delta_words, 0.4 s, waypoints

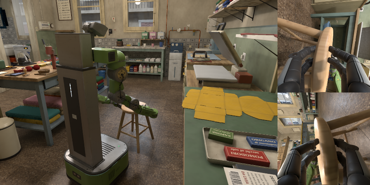R 43 779 1705, -36 24 90, 9 97 -22, 25, tips 18 -17 145, 18 24 147, -18 24 147, -18 -17 145. L -146 778 1829, 97 24 4, 24 -97 1, 25, tips 18 18 145, 18 -24 146, -18 -24 146, -18 17 145. Base. Camera 1218, 0 33 94, 100 0 0

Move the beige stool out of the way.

R down 5 near 2 close 15t500524488i500459479m500459479r500533482 L left 1 down 4 near 1 tipaway 0 close 15t500478490i500543476m500543476r500468484 B500500500
